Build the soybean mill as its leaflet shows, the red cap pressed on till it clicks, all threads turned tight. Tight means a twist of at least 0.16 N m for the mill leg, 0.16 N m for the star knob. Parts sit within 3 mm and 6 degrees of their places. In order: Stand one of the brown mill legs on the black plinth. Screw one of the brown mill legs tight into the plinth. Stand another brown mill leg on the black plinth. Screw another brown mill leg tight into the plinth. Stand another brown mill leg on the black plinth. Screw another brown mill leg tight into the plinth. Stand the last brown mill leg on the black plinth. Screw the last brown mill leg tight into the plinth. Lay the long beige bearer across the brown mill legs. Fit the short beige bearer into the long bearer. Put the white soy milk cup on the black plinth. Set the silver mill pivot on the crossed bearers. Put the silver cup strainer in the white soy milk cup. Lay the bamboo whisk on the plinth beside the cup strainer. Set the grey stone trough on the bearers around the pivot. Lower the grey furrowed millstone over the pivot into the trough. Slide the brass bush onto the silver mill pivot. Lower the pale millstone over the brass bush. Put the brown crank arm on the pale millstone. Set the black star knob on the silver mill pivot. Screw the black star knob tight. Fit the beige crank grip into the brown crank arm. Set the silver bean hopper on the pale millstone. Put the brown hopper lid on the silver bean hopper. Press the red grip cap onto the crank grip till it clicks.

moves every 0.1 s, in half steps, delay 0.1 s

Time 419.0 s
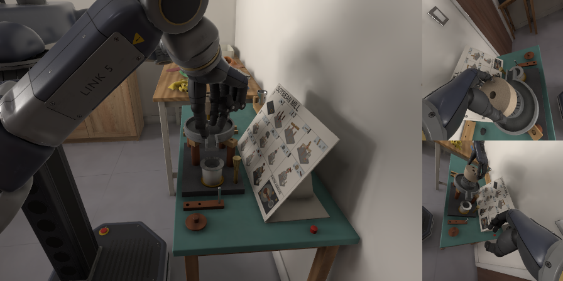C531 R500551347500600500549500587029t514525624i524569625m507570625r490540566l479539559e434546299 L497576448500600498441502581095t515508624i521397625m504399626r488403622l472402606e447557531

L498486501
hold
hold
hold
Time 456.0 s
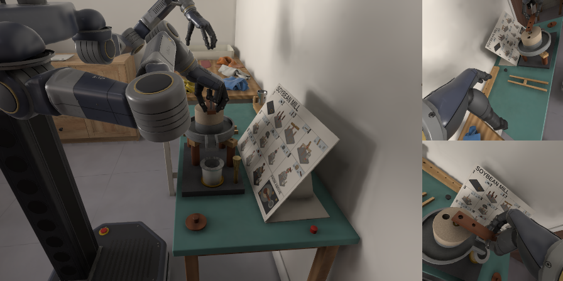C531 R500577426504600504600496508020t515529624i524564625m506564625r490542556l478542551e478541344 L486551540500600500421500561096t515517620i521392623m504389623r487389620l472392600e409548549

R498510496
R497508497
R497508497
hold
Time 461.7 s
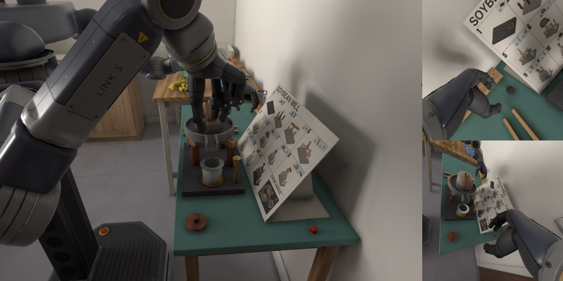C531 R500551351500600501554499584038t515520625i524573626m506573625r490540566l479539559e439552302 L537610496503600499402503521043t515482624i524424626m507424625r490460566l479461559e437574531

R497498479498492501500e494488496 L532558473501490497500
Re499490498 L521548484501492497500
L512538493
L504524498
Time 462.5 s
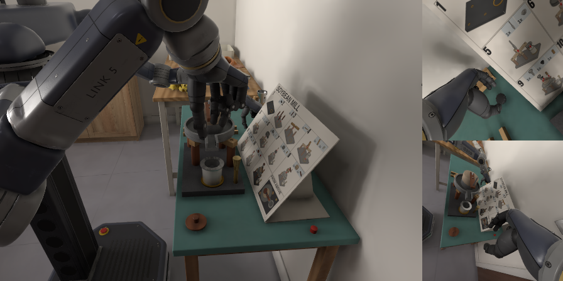C531 R500551347500600500549500587038t515520625i524573626m506573625r490540566l479539559e436549301 L545626490504600499401504514044t515482624i524424626m507423625r490460566l479461559e444580523

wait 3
L497498503
hold
hold
L498500501
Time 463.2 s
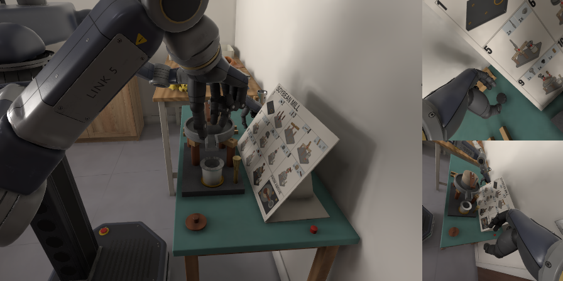C531 R500551347500600500549500587038t515520625i524573626m506573625r490540566l479539559e436549301 L545626490504600499401504514044t515482624i524424626m507423625r490460566l479461559e443580523

L498508501
L498518501
L498528501
L498532501
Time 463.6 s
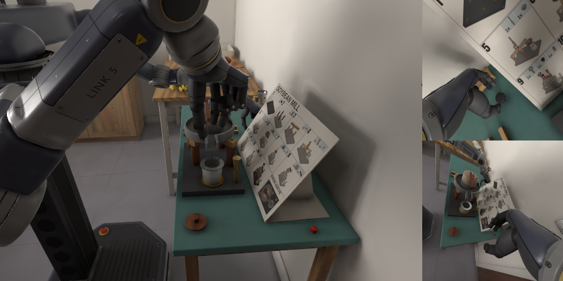C531 R500551347500600500549500587038t515520625i524573626m506573625r490540566l479539559e436549301 L545628490504600499401504514044t515482624i524424626m507423625r490460566l479461559e443581523

L497526499e501504493
L498518501e503498497
L498510501
L498504501
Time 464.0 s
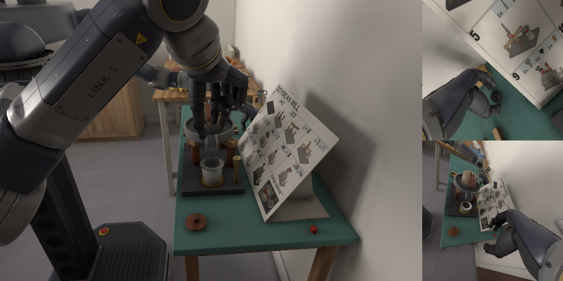C531 R500551347500600500549500587038t515520625i524573626m506573625r490540566l479539559e436549301 L545633490504600499401504514044t515482624i524424626m507423625r490460566l479461559e443582521

L496500502
hold
hold
hold
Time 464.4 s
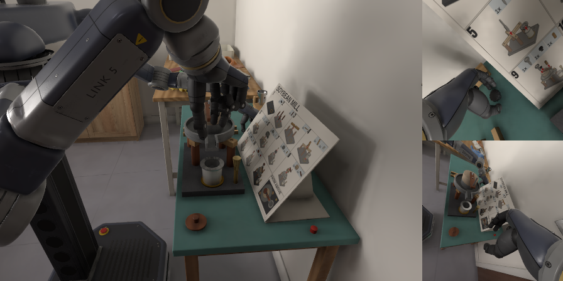C531 R500551347500600500549500587038t515520625i524573626m506573625r490540566l479539559e436549301 L544634490504600499401504514044t515482624i524424626m507423625r490460566l479461559e443582521

Lt500492500i500509500m500508500
Lt500488500i500512500m500512500
Lt500492500i500508500m500509500
Lt501495499i500502499m500502499r500500499
Lt501490497i499504498m500502498r500500497l500500498
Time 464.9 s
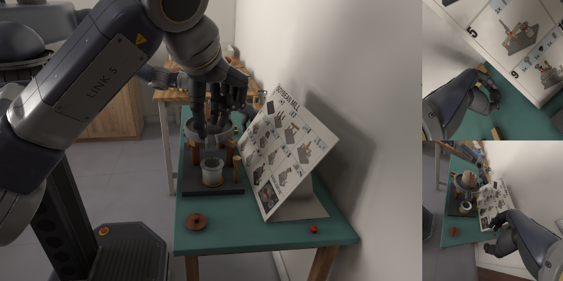C531 R500551347500600500549500587038t515520625i524573626m506573625r490540566l479539559e436549301 L544634490504600499401504514028t515475624i524433626m507432626r490460566l479461559e443582521

Lt502484495i499507497m499506497l501500497
L498488501t501485496i499508498r500500497
L498468501m500507498r500500497l501499498
L497440499t501487497i499509498m500507498r500500497l501500498
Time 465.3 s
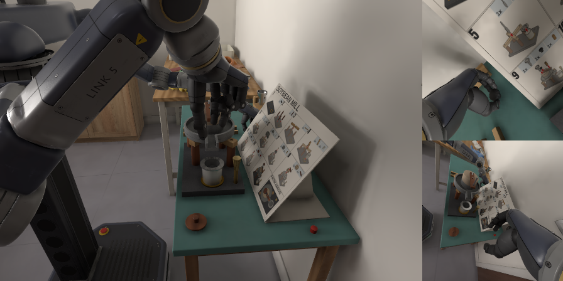C531 R500551347500600500549500587038t515520625i524573626m506573625r490540566l479539559e436549301 L544633490504600499401504514025t515472623i524432625m506432625r490460563l479460557e443582522

L497416497500498500500r500500497l500500498
L493398494500496500500i499508498r500500497l500500498e514458518
L487386490500494500500e517450519
L480382485501492502500t501486496m500506498r500499497l500499498e518450516
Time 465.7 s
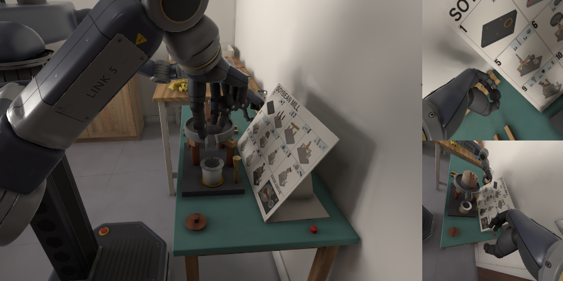C531 R500551347500600500549500587038t515520625i524573626m506573625r490540566l479539559e436549301 L544613489504600500401504512025t515473624i524433625m506433625r490460559l479460554e444576525

L472382477499490503500e520450511
L464386468498486501500e520450506
L454392461500480500500r500499499l500499498e522448501
L443402451501474502500e528448494
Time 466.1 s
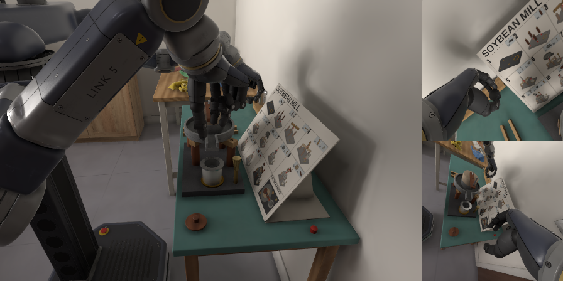C531 R500551347500600500549500587038t515520625i524573626m506573625r490540566l479539559e436549301 L538591485504600499400504504025t515473624i524433625m506433625r490459557l478459552e447565528

L434414439501470502500e533452486
L426428432500466500500r499499499e539454474
L420438428500464500500e544448465
L417446425499462503500e546422460
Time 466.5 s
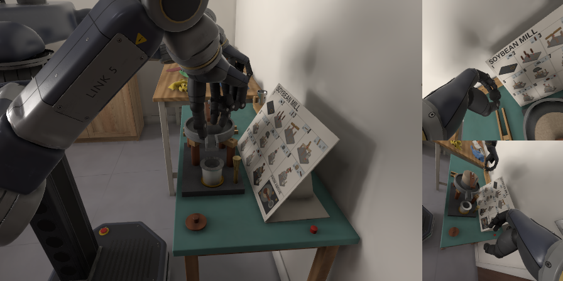C531 R500551347500600500549500587038t515520625i524573626m506573625r490540566l479539559e436549301 L522570470505600501402505479025t515473624i524433625m506433625r490458556l478458551e454554526

L415452421499462503500e541386454
L417468425501462502500e534384448
L425490434501466502500e525402443
L443512451499474503500e516428452
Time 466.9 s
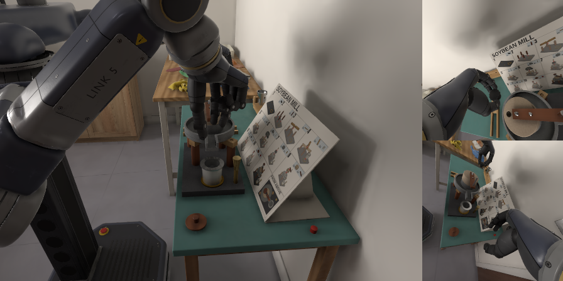C531 R500551347500600500549500587038t515520625i524573626m506573625r490540566l479539559e436549301 L505562454504600502412505452025t515473624i524433625m506433625r490458556l478458551e462533516

L466532471499484503500e507460471
L483538486499492503500e503480486
R498498505 L491530495e500490496
L496518500e497490499
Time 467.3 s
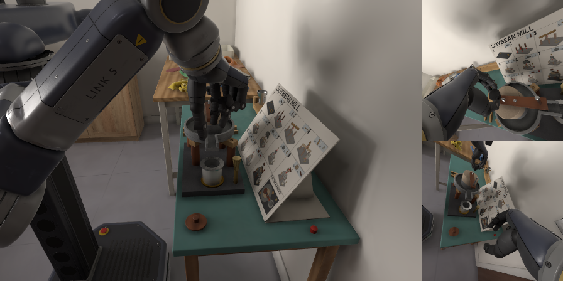C531 R500551347500600500549500587038t515520625i524573626m506573625r490540566l479539559e436549301 L498568448503600502418504443025t515473624i524433625m506433625r490458556l478458551e464523509

L496510502e496490502
Le496490502
hold
hold
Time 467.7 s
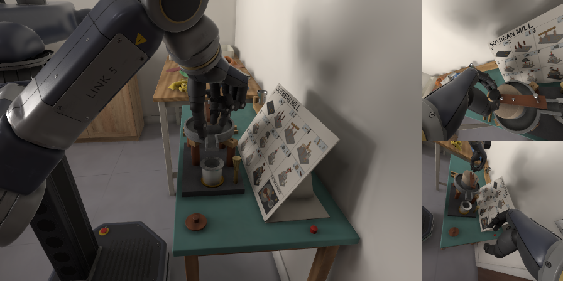C531 R500551347500600500549500587038t515520625i524573626m506573625r490540566l479539559e436549301 L498570448503600502418503443025t515473624i524433625m506433625r490458556l478458551e464520509

hold
L497506503497500499500
L497514503496500500500
L497514503
L496508502
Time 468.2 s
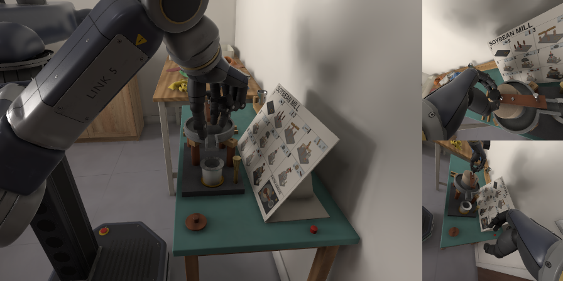C531 R500551347500600500549500587038t515520625i524573626m506573625r490540566l479539559e436549301 L498572448503600501418502443025t515473624i524433625m506433625r490458556l478458551e464521510

L498506501
L498506501
hold
L497502503
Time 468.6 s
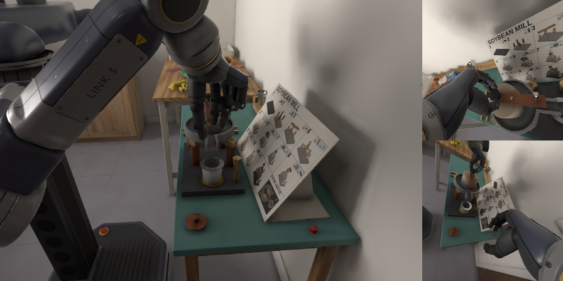C531 R500551347500600500549500587038t515520625i524573626m506573625r490540566l479539559e436549301 L498574448502600500418502443025t515473624i524433625m506433625r490458556l478458551e464522510

hold
hold
hold
L498500501500504500500
L498502501500510500500
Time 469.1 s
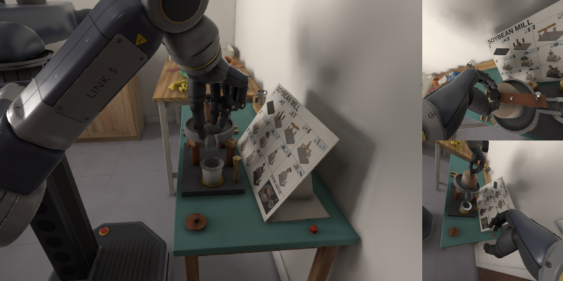C531 R500551347500600500549500587038t515520625i524573626m506573625r490540566l479539559e436549301 L498574448502600500418502443025t515473624i524433625m506433625r490458556l478458551e464523510

L496502502500524500500
L497500503497544499500e473504543
L497500503498572501500
L499500503500596500500e438536588
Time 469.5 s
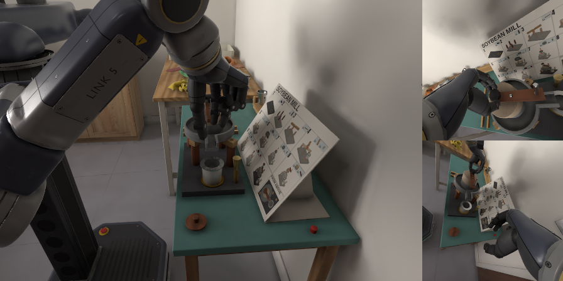C531 R500551347500600501549500587038t515520625i524573626m506573625r490540566l479539559e436549301 L498575448502600500408502460025t515473624i524433625m506433624r490458556l478458551e461523515

L499500503500600500500e432538584
L498500501497594499500e438540567
L498500501497590499500
L498500501498588501500
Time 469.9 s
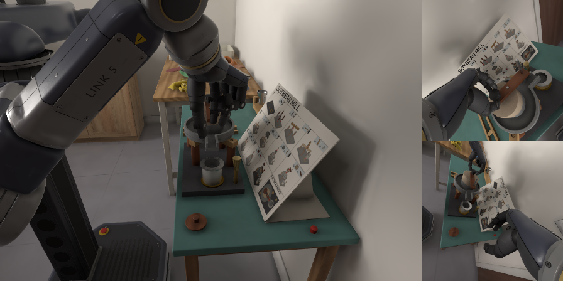C531 R500551347500600500549500587038t515520625i524573626m506573625r490540566l479539559e436549301 L498575448501600499402501522025t515473624i524433625m506433624r490458556l478458551e447531532

L500500500500588500500
L498500501499590498500e507548495
L498500501499592498500e520534485
L498500501500594500500
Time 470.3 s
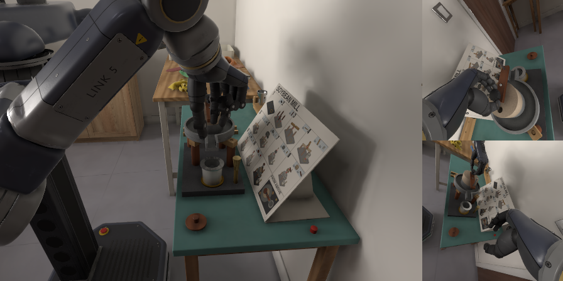C531 R500551347500600500549500587038t515520625i524573626m506573625r490540566l479539559e436549301 L498575448499600498444502583025t515473624i524433625m506433624r490458556l478458551e444543535

L498500501500604500500e561526445
L499502498500614500500
L497502499500618500500e576492414
L497502499502618499500t501485496m500505499r500499500
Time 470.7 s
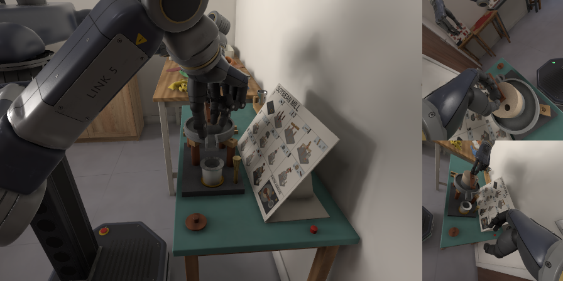C531 R500551347500600500549500587038t515520625i524573626m506573625r490540566l479539559e436549301 L498575448498600498508502600025t515473624i524433625m506433624r490458556l478458551e456548525

Re503498501 L497502499502618499500e561444405
L497500499502606499500e546416415
L498500501502562499500e524442446
L496500502502520499500
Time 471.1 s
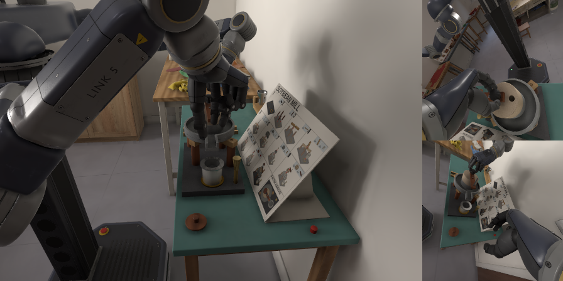C531 R500551347500600500549500587038t515520625i524573626m506573625r490540566l479539559e436549301 L498575448497600499582503557025t515473624i524433625m506433625r490457556l478458551e468537506

hold
hold
L497500503502498499500t499488497i499506499m500504499e498492501
L499500503502494499500t500495499i500502499m500501499e495486504
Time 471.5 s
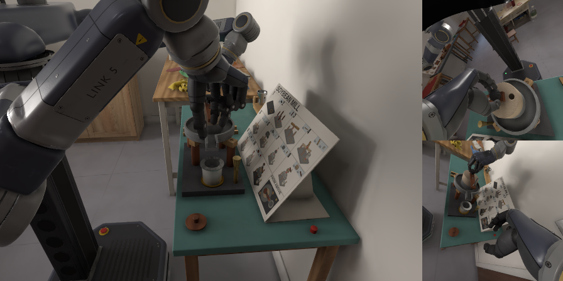C531 R500551347500600500549500587038t515520625i524573626m506573625r490540566l479539559e436549301 L498575448497600500591503542025t515473624i524433625m506433625r490457556l478458551e469535504

L499500503500476500500t500501500i500499500m500499500e487484521
L497500503500452500500t501502500i500498500m500498500
L497502503499424498500t501503500i500497500m500497500
L497500503499402498500
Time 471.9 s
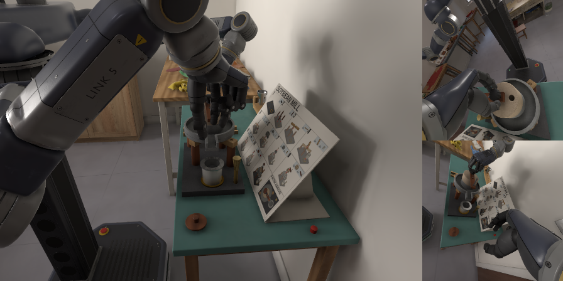C531 R500551347500600500549500587038t515520625i524573626m506573625r490540566l479539559e436549301 L498575448497600500581502559028t515475624i524431625m506431625r490457556l478458551e466532509

L497498503499394498500e432492589
L496498502499392498500t500501500m500499500r500502502l500501501
L496498502500396500500t499502500i500499500r500501504l501502505
L496498502500404500500m500499500r500503505l500501504e438476549
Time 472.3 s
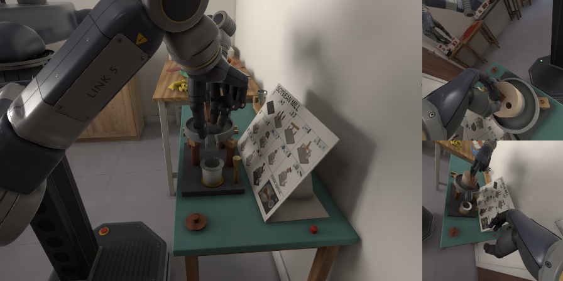C531 R500551347500600500549500587038t515520625i524573626m506573625r490540566l479539559e436549301 L498575448498600499516501599033t516476624i524429625m506429625r490458556l478458551e452531528

L496498502499434498500r500501506l501502504e462490528
Lt500501501l501502503
L500498500499496498500r500500504l501502503
Ll500500502
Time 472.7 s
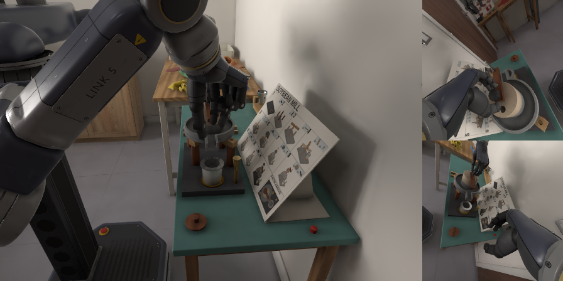C531 R499551347500600500549500587038t515520625i524573626m506573625r490540566l479539559e436549301 L498575448499600499468501595035t515478624i524428625m506428625r490460563l479461556e444528534

L498500501500500500500t500498500m500501501r500500502l500499502
L496500502500502500500t500490500i499509501m500509501l500499502
L496500502502506499500t500493499i499502500m500502500l500500501
L496498502504520498500t500499500m500502500
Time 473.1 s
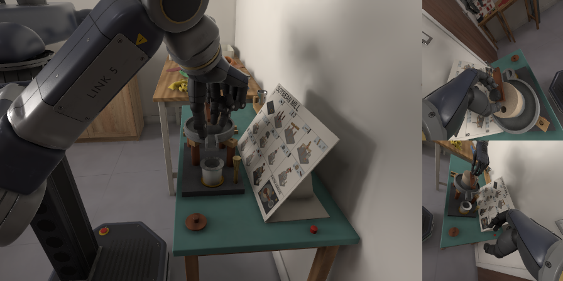C531 R500551347500600500549500587038t515520625i524573626m506573625r490540566l479539559e436549301 L498575448499600499469501595032t515476625i524430625m506430626r490460566l479461559e444528534

L498500501502540499500t501491498i499505499m500505498
L500500500500566500500t502476492i499514496m499514495r500499498l501499498e545538469
L498500501500590500500t504462484i498521494m499520492r500500497
L498500501500604500500t504460481i497522492m499521490l501499497e572526429
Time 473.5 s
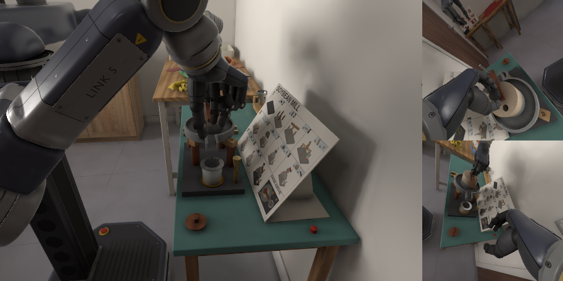C531 R500551347500600500549500587038t515520625i524573626m506573625r490540566l479539559e436549301 L498575448500600500499500600025t516473624i523432625m506433625r490460565l478461559e449533531

L498498501500608500500m500520491r500500497e573504413
L497498499500608500500r500500497l500500498
L497498499500606500500l500500498e558488403
L496498502502576499500r500500497l500500498
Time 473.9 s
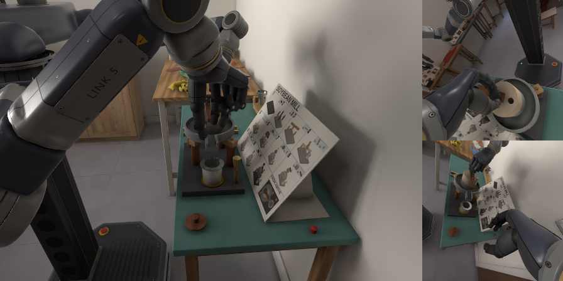C531 R500551347500600500549500587038t515520625i524573626m506573625r490540566l479539559e436549301 L498575448500600500564500577023t516471624i523433625m506434625r490460562l479460556e464537514

L496498502502532499500
Lt502461482m498520491r500499497l500499498e504492489
hold
hold
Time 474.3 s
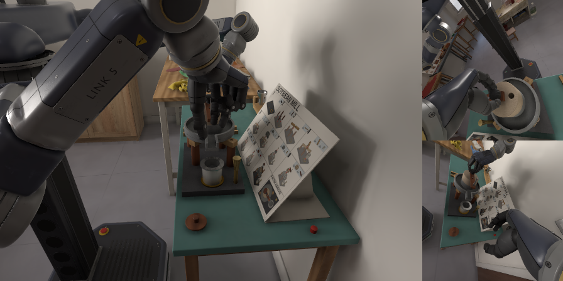C531 R500551347500600500549500587038t515520625i524573626m506573625r490540566l479539559e436549301 L498575448500600500591501542023t516472624i523433625m507434625r490460559l479460554e468534505

Lr500499498l500499498
Le499488498
Le497478499
Li498522492r499498499e498474496
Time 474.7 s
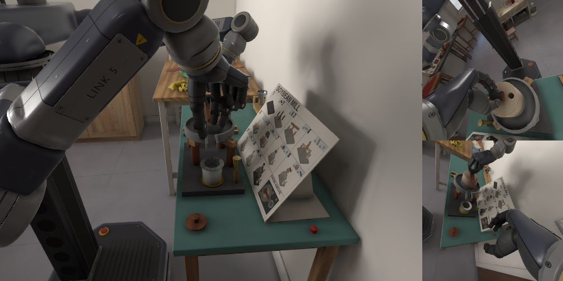C531 R500551347500600500549500587038t515520625i524573626m506573625r490540566l479539559e436549301 L498575448500600500591500542023t515471624i523433625m506434625r490458557l478458551e468533505

Lt501477493i499513497m500511496r500499500
L498498501500498500500t500498500i500501500m500501500r500501500
L497498503500486500500t500501500i499499500m500499500r500501500e495494509
L497500503500466500500t500502500i499497500m500497500r500501500
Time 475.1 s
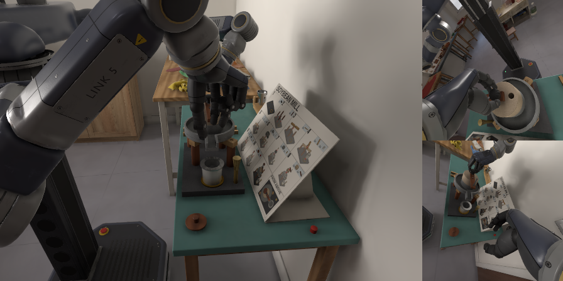C531 R500551347500600500549500587038t515520625i524573626m506573625r490540566l479539559e436549301 L498575448500600500590500543025t515473624i524433626m506433626r490458556l478458551e468529505

L497500503499442498500t500502499i499496499m500496499e472498551
L497500503499416498500t500506500i500494500m500495500r500501502l500501501e455492572
L497498503500400500500m500497500r500501506l500501504
L495498504498396501500t500503500i501499500r500500505l500501503e433478575
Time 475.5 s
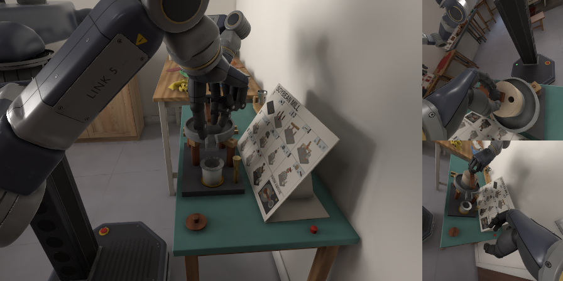C531 R500551347500600500549500587038t515520625i524573626m506573625r490540566l479539559e436549301 L498575448500600501564499577032t515476624i523428625m506429625r490459556l478459551e461527516

L496498502497396499500i501502500m501500500r500500503l501501505e432490569
L496500502499400498500r500500502l500500503e440518561
L496498500499404498500r500500502l500500503e453526547
L497498499499410498500l500500502e465516530
